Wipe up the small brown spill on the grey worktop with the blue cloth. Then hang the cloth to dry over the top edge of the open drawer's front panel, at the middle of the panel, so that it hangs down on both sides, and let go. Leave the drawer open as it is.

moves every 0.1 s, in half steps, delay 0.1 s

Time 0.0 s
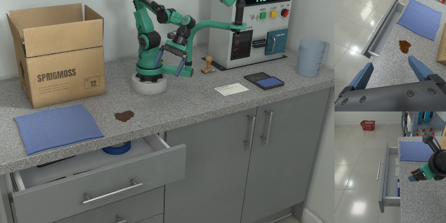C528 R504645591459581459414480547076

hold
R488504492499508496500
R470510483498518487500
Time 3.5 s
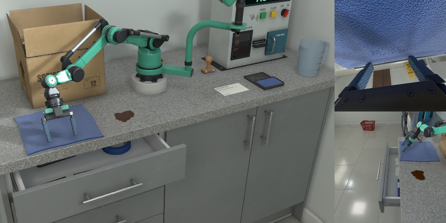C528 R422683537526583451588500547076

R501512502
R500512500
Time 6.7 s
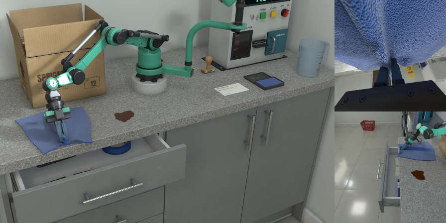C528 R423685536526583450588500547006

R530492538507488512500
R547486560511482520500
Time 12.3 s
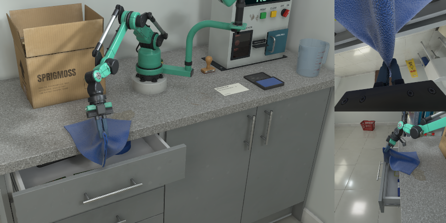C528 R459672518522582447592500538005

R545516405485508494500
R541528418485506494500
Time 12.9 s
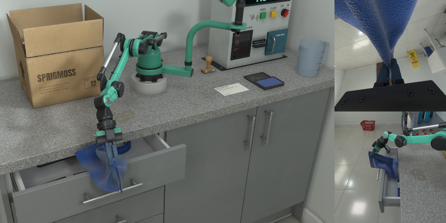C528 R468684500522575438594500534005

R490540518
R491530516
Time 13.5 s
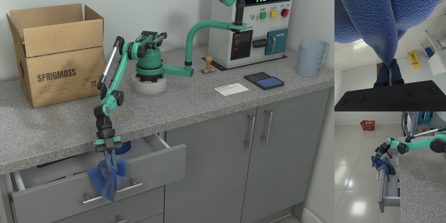C528 R466690503522576438594500534005

hold
hold
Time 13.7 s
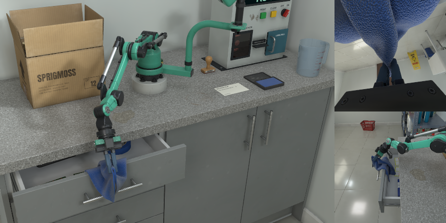C528 R466690503522576438594500534005

hold
hold
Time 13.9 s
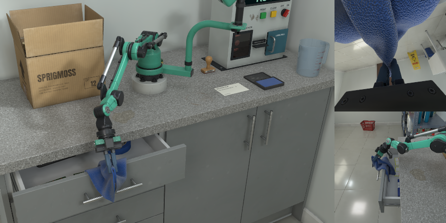C528 R466690503522576438594500534005

hold
hold
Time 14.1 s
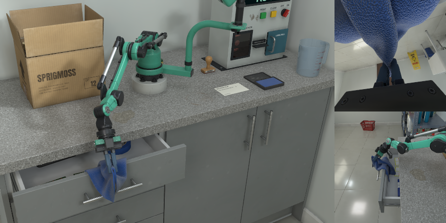C528 R466690503522576438594500534005

hold
R500498500500500500521
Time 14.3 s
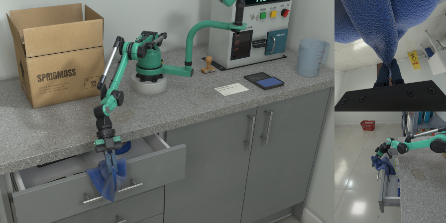C528 R466690503522576438594500534005

R500498500500500500540
R500498500500500500540
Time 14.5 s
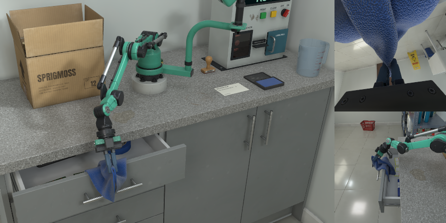C528 R466690503522576438594500534005

R500498500500502500540
R500496500500502500540
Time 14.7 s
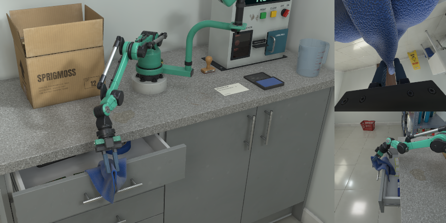C528 R466690503522576438594500534038

R500492500500500500530
R499476502
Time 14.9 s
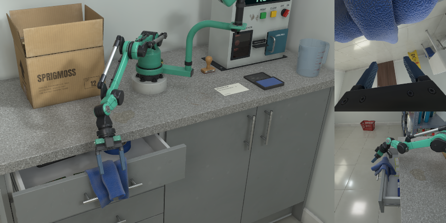C528 R466689503522576438594500534068

R496458505500500500504
R492438512
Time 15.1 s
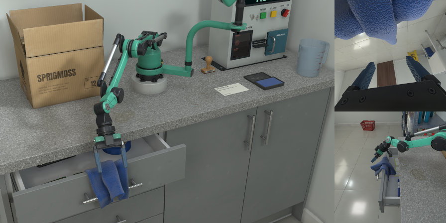C528 R466685503522576438594500534072

R490424520
R485418529
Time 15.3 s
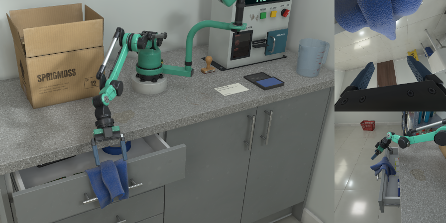C528 R465677505522576438594500534072

R481424534500500500504
R478432539
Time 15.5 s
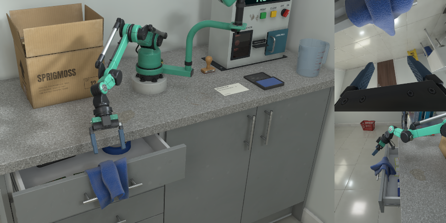C528 R463670509522576438594500534076

R478442539
R482456532
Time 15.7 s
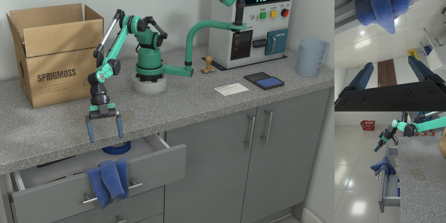C528 R461663513522576438594500534076

R487468523
R495484511
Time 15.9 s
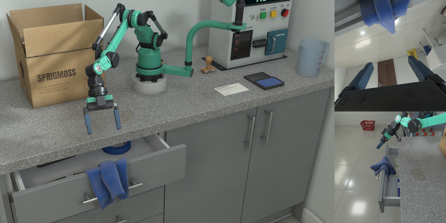C528 R459660515522576438594500534076

hold
hold
